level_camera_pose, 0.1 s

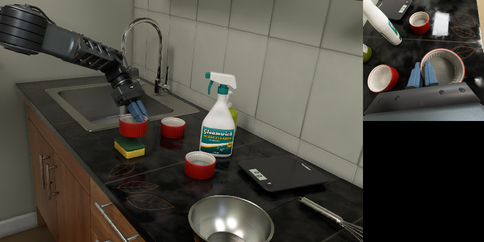R -91 424 1050, 56 72 -41, -60 1 -80, 12. Camera 1370, 3 37 93, 100 -8 0
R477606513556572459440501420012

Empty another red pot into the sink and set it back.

R475606519559572463446501416001
